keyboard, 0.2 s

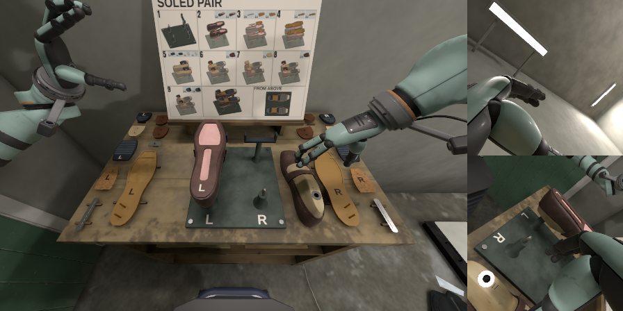R 188 259 196, -1 100 1, -100 -1 2, 81, tips 13 -10 103, 18 90 104, 3 89 106. L -203 85 274, 100 0 -1, 0 100 0, 81, tips 13 10 103, 18 -89 104, 4 -90 105. Base. Head 0 33. Camera 415, 0 77 64, 100 0 0

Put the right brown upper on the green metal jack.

R> d7 f3 s1 e1
